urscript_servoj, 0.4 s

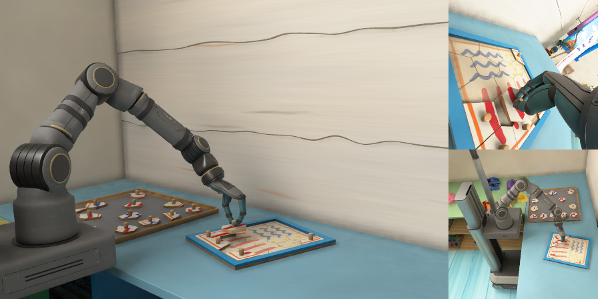R joints -24 43 -35 100 -25 36 94, 514 -138 820, -2 -4 -100, 24 -97 3, 5, tips 13 30 104, 18 48 105, 4 48 105. Torso joints 499. Base. Camera -424 -1091 1228, 68 71 -16, 72 -69 -3
servoj([-0.4230, 0.7506, -0.6186, 1.7450, -0.4423, 0.6217, 1.6431])
rq_move(238)
set_thumb([0.013, 0.030, 0.104])
set_index([0.018, 0.048, 0.105])
set_middle([0.004, 0.048, 0.105])
set_torso([0.499])
set_base([0.000, 0.000, 0.0000])

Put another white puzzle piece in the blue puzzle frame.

servoj([-0.4168, 0.7694, -0.6123, 1.7423, -0.4355, 0.6087, 1.6505])
rq_move(255)
set_thumb([0.012, 0.035, 0.103])
set_middle([0.004, 0.042, 0.103])
set_base([0.000, 0.000, -0.0001])
